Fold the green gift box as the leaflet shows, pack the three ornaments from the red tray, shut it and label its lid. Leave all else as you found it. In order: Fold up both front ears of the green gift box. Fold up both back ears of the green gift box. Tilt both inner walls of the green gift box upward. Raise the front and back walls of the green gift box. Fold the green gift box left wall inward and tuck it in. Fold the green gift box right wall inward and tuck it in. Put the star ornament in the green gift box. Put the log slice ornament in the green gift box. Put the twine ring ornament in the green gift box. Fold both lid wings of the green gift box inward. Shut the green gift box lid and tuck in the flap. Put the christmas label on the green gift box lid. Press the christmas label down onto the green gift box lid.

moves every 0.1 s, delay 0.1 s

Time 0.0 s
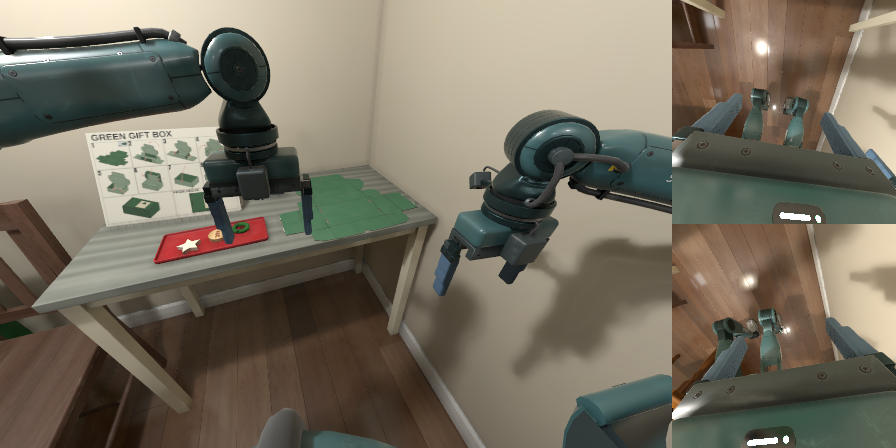C535 R555568314501600500598499518110e622525283 L472552326499600500598501519110e408507289 E489535

hold
R500498500 L500498500
R500494500e500494500 L500494500e500494500
R500489500e500488500 L500489500e500488500
R500484500e500483500 L500484500e500483500
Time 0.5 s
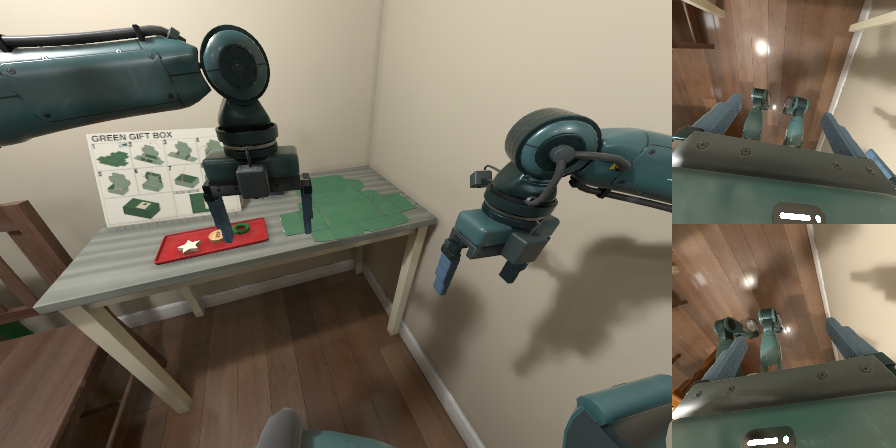C535 R555568314501600500598499518110e622526283 L472552326499600500598501519110e408507288 E489535

R500479500e500480500 L500479500e500480500
R500474500e499477501 L500474500e501477500
R500474500e499477501 L500474500e501477500
R500477500e500478500 L500477500e500478500
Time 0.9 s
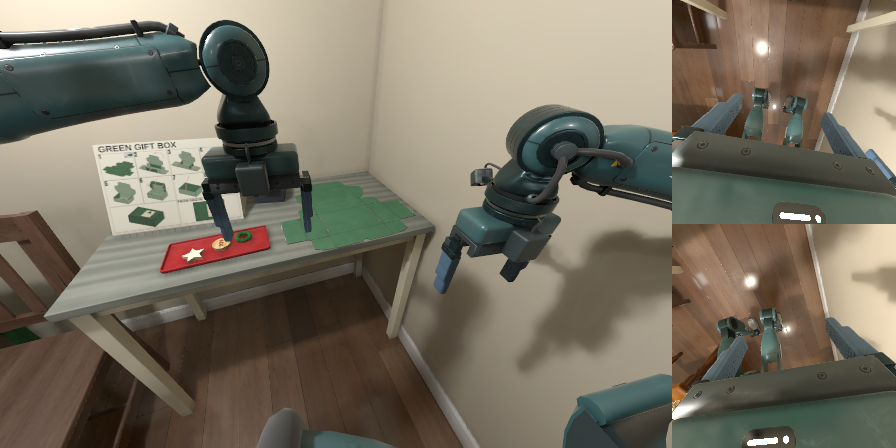C535 R555567314501600500598499518110e622526283 L472551326499600500598501519110e408508288 E489535

R500479500e500478500 L500479500e500478500
R500479500e500478500 L500479500e500478500
R500479500e500478500 L500479500e500478500
R500479500e500479500 L500479500e500479500
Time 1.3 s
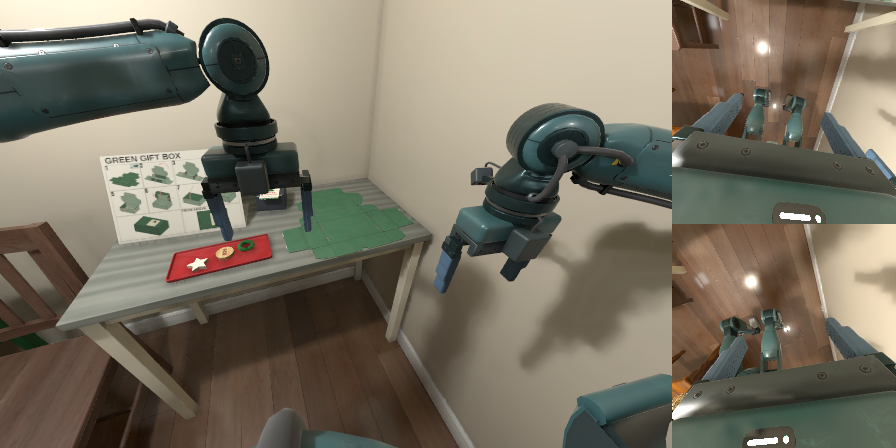C535 R555567314501600500598499518110e622526283 L472551326499600500598501519110e408507288 E489535

R500479500e500479500 L500479500e500479500
R500479500e500479500 L500478500e500479500
R500479500e500479500 L500479500e500479500
R500480500e500480500 L500480500e500480500
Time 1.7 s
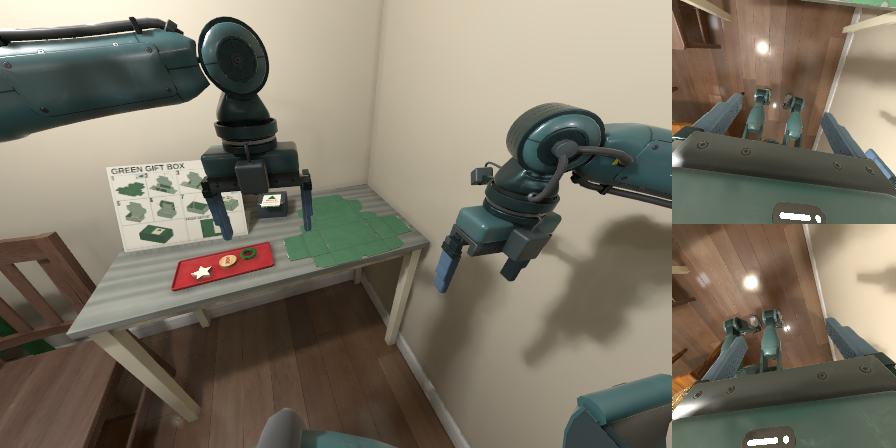C535 R555566314501600500598499518110e622526283 L472550326499600500598501519110e408507288 E489535

R500480500e500480500 L500481500e500480500
R500480500e500480500 L500480500e500480500
R500480500e500480500 L500480500e500480500
R500480500e500480500 L500480500e500480500
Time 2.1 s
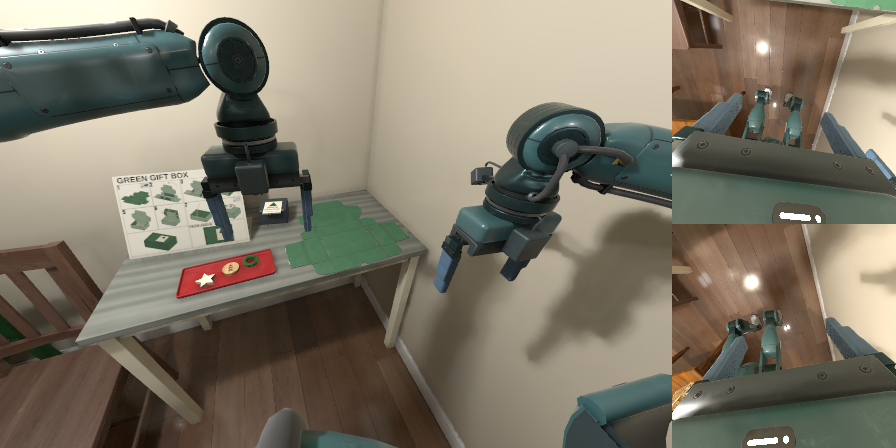C535 R555566314501600500598499518110e622526283 L472551326499600500598501519110e408507288 E489535

R500481500e500480500 L500481500e500480500
R500483500e501480500 L500483500e499481500
R500489500e501484499 L500489500e499485501
R500495500 L500495500
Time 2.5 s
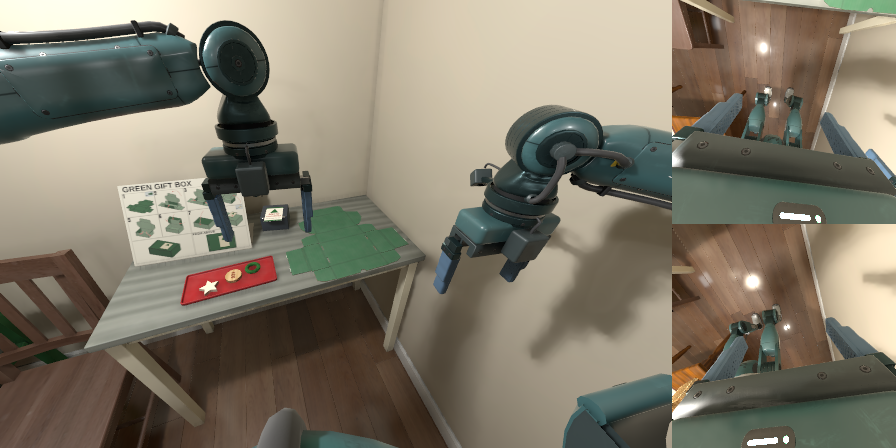C535 R555567314501600500598499518110e622526283 L472552326499600500598501519110e408507288 E489535

hold
hold
hold
hold
R500499500
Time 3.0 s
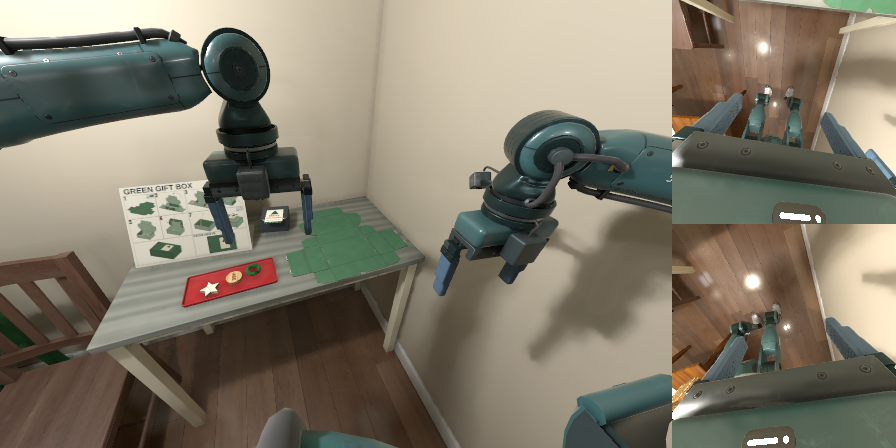C535 R555568314501600500598499518110e622525283 L472552326499600500598501519110e408507289 E489535

B499503500
B498509500
B498514500
B498514500
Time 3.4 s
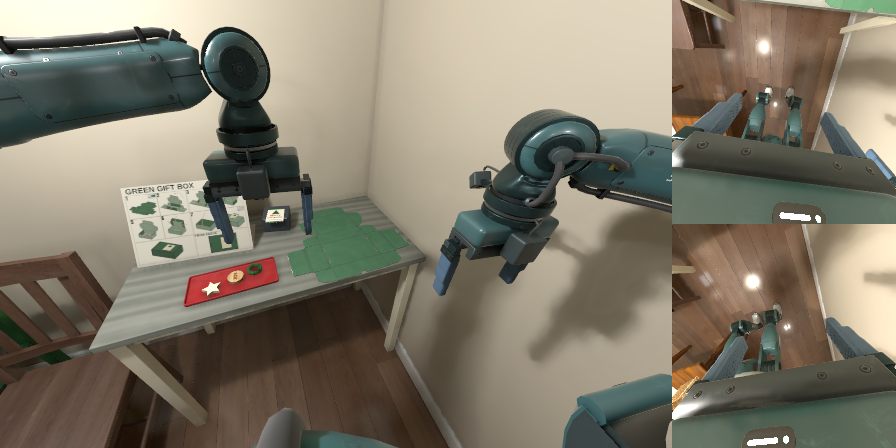C535 R555568314501600500598499518110e622525283 L472552326499600500598501519110e409507289 E489535

B499508500
hold
hold
hold
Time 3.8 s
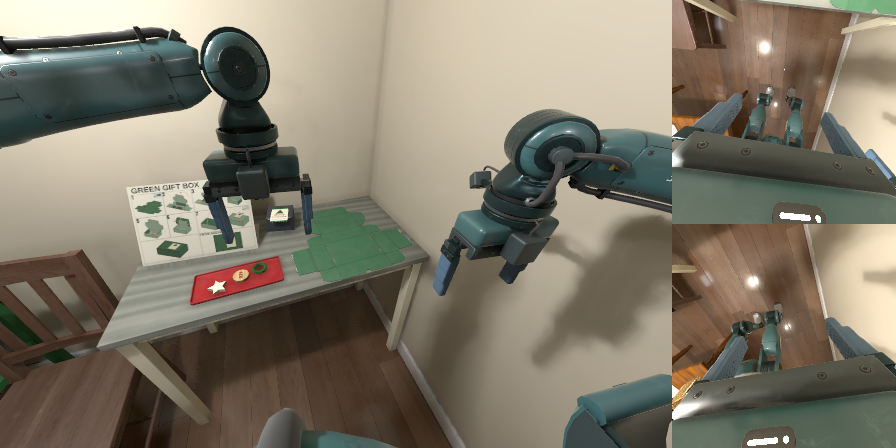C535 R555568314501600500598499518110e622525283 L472552326499600500598501519110e408507288 E489535

hold
hold
hold
hold
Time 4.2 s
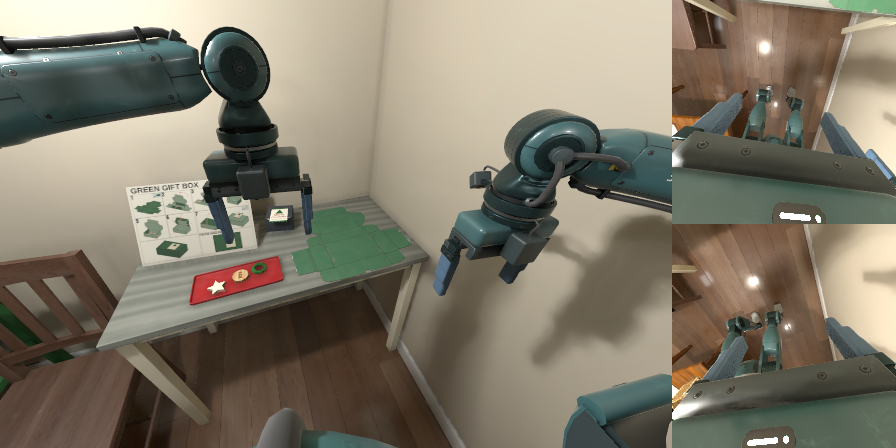C535 R555568314501600500598499518110e622525283 L472552326499600500598501519110e408507289 E489535

L500501500
L498504500
L497510500499501500500e495510502
L496515500499502499500e494517505
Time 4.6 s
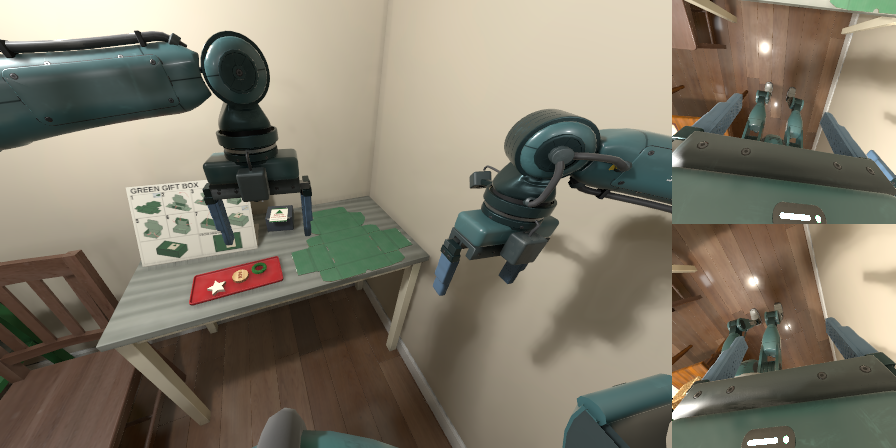C535 R555568314501600500598499518110e622525283 L471554326499600500598501519110e407509289 E489535

L494520500499503499500e491522505
L492524500499503499500e489527504
L491528499499502498500e487532503
L491532498499502498500e487535502
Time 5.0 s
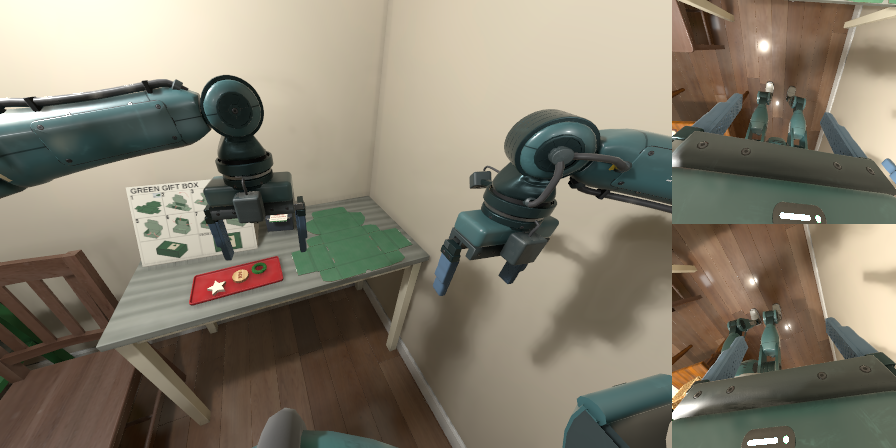C535 R555568314501600500598499518110e622525283 L468564326501600498599499515110e403520291 E489535

L490536497499502498500e486539500
L488538495499502498500e485545497
L487539493499502497500e484545493
L486541491e485545489
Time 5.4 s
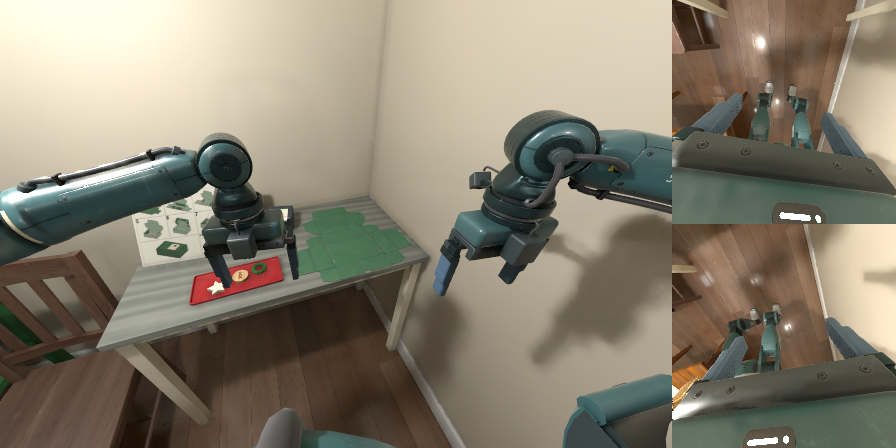C535 R555568314501600500598499518110e622525283 L463581323505600496599496511110e396538289 E489535

L486541489500500498500e486547485
L485541487e487547481
L484540485501499499500e487543477
L484537483501498500500e488539475
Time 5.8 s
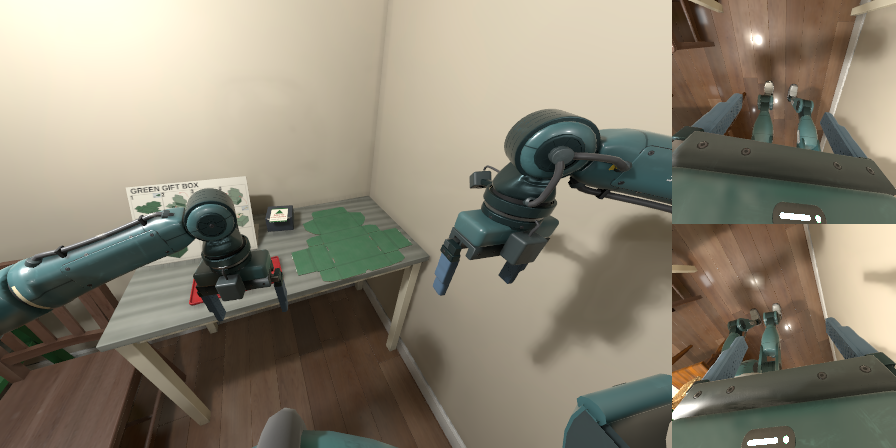C535 R555568314501600500598499518110e622525283 L457599318507600496599494512110e390558281 E489535

L484534482501498501500e489535473
L484533481501498501500e491532471
L484530481501497502500e491529470
L484527481501497502500e493525471
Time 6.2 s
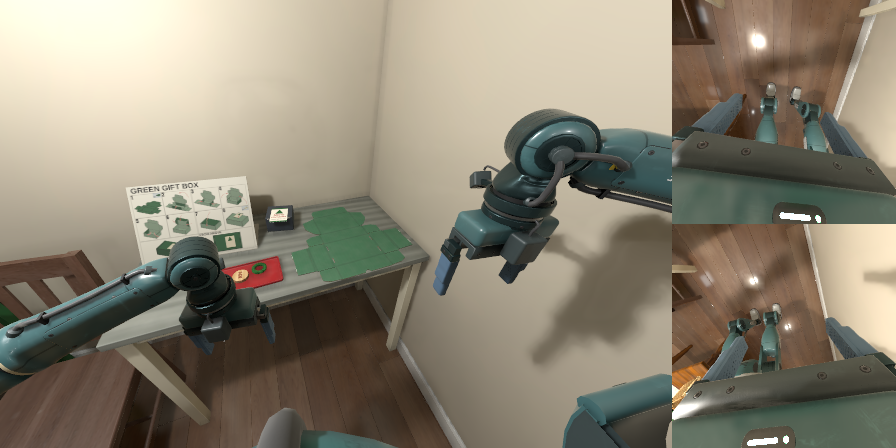C535 R555568314501600500598499518110e622525283 L450613309506600498599495515110e386573269 E489535

L485522482501498502500e494519473
L486518483501498503500e495515476
L488515485e496512479
L490512488500499502500e497509483
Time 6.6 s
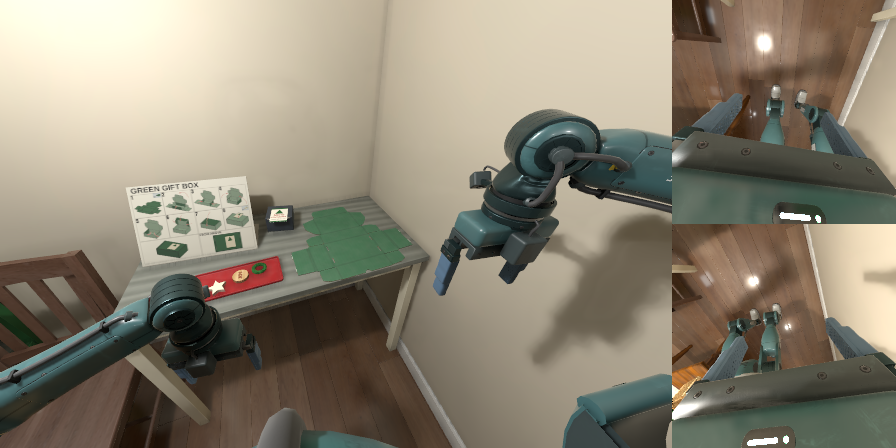C535 R555568314501600500598499518110e622525283 L444621302502600500598498518110e384578260 E489535

L492509491500499502500e498506487
L495506493500499502500e499504492
L498503496e499502496
hold
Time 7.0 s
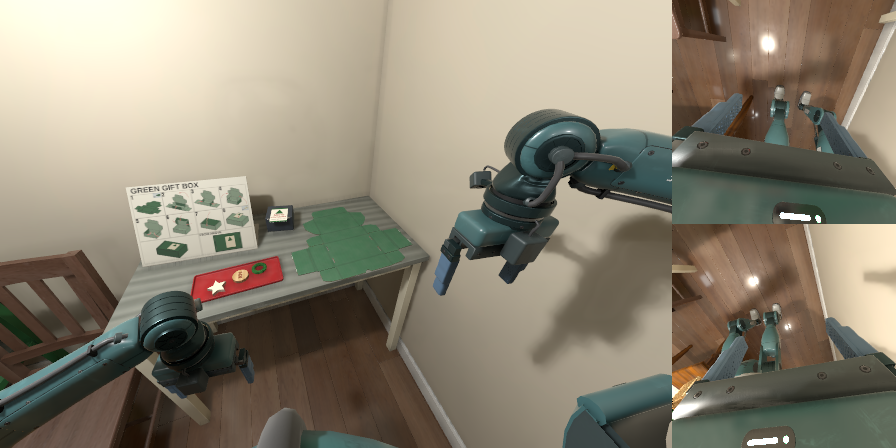C535 R555568314501600500598499518110e622525283 L441624299500600500598500519110e383581254 E489535

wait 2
R499500500
R497501499499501501500
R493503497497503503500
R489505495494506505500
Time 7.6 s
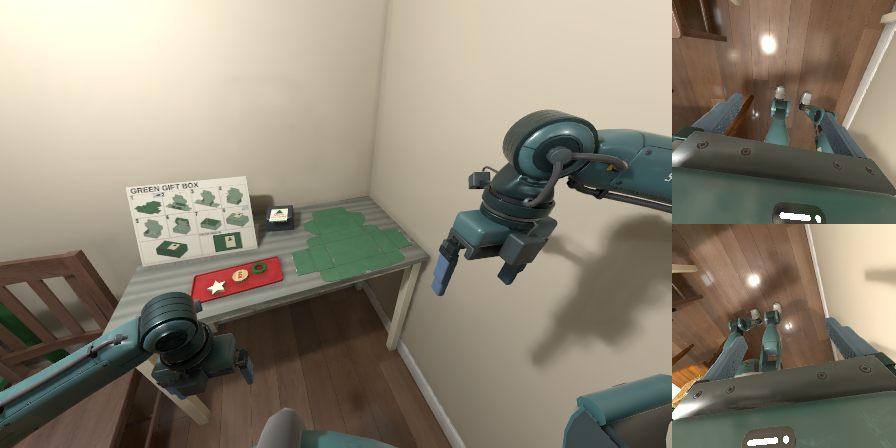C535 R554568314500600499598501517110e622525284 L441624299500600500598500519110e383582254 E489535

R485506492492508507500
R480506491490511509500
R475505489487513510500
R471505487484516511500
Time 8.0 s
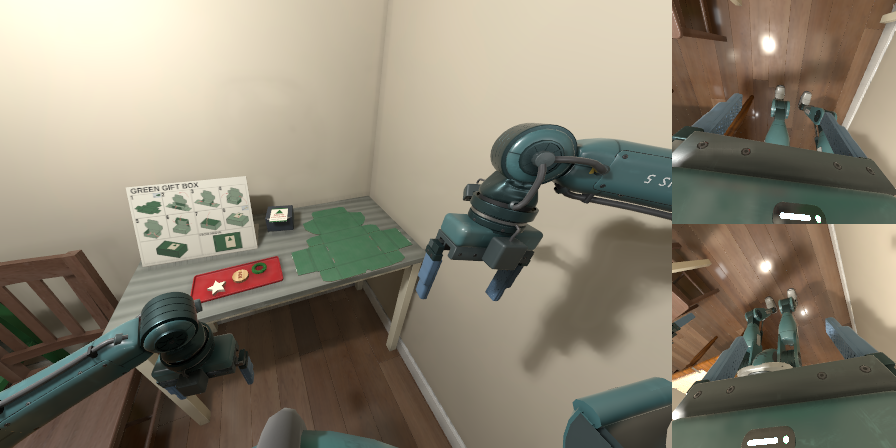C535 R547571310487598487599513503110e621526285 L441624299500600500598500519110e383582254 E489535

R467504486481519512500e496509509
R464501485478522512500e496513510
R462498487474525511500
R459494489470527511500
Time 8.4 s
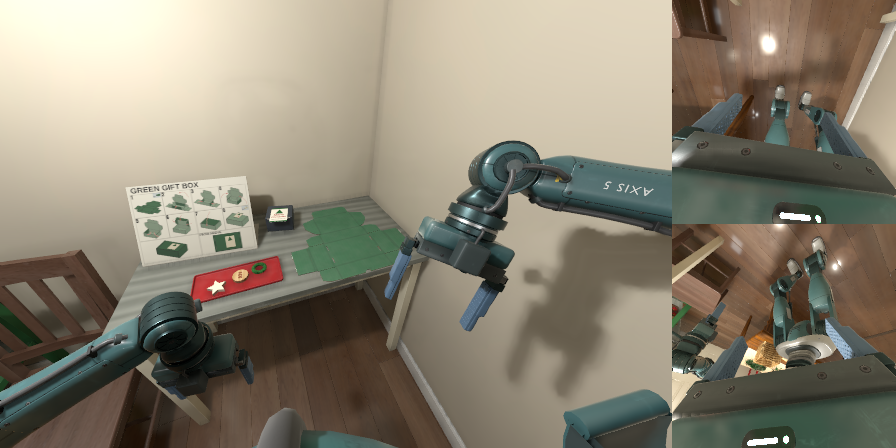C535 R532572304464587466591525468110e619529289 L441624299500600500598500519110e383582254 E489535

R457491492466530510500
R457488497461532508500e493517511
R457486505456534506500e493520511
R458486514451535504500e494521510
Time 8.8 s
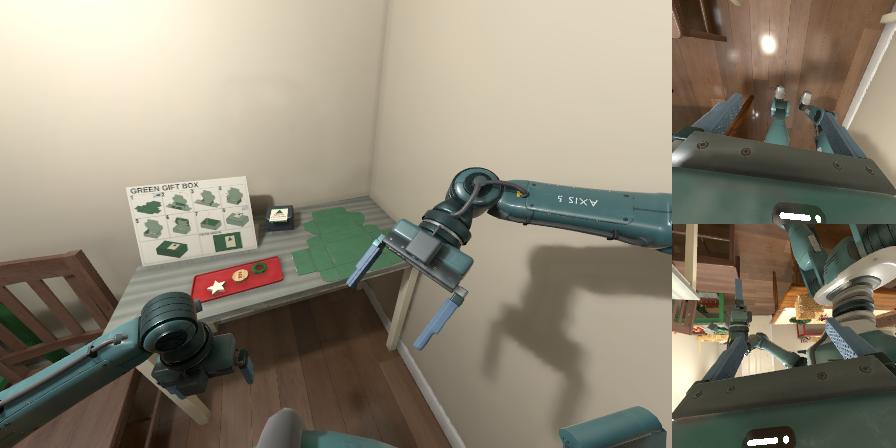C535 R513568302434557451562504422110e616534294 L441624299500600500598500519110e383582254 E489535

R461488523446536502500e493523508
R465494533442536500500e493525507
R469502543437535499500e493527506
R475513550433535499500e492530504
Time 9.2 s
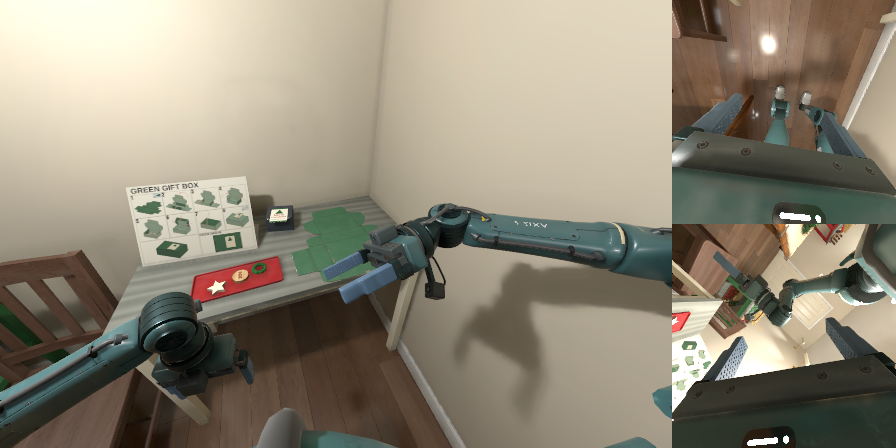C535 R497564313409518463518436425110e613543298 L441624299500600500598500519110e383582254 E489535

R481526556430536498500e493531501
R489539557430535498500e493531499
R495548553432534498500e493529498
R500551544437533498500e493526497
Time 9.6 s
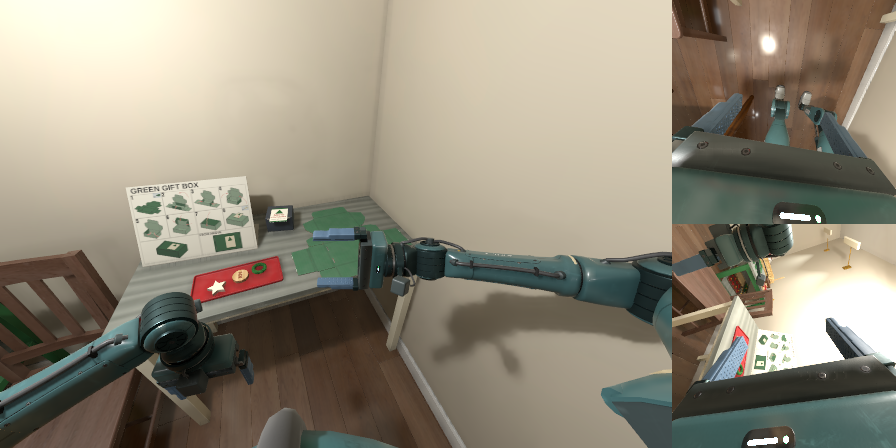C535 R490577337400503507498401516110e609556300 L441624299500600500598500519110e383582254 E489535

R504548534445531497500
R507545524451529497500
R509540516458527496500e494517497
R511536509462526495500e494514498
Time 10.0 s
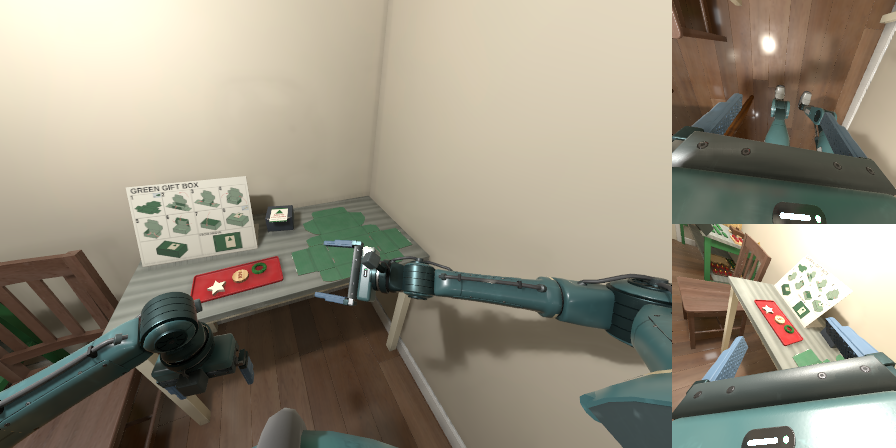C535 R492599351414530542522448582110e606567298 L441624299500600500598500519110e383582254 E489535

R513532503465525495500e494512499
R514529496468523494500e495511499
R516527491470523493500
R518525486472522493500
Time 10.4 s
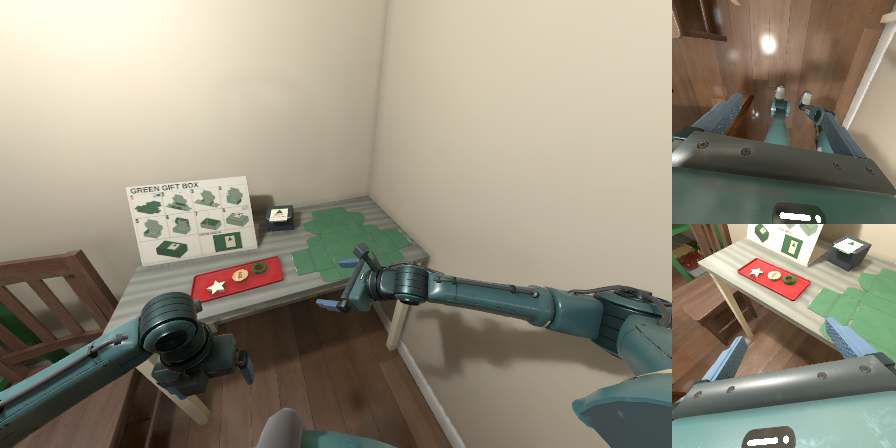C535 R497610351432556548547484587110e604571298 L441624299500600500598500519110e383582254 E489535

R519523482473521493500e495509499
R520520479475520492500e495510498
R521518476477519491500e494510498
R521515474478518490500e494508499
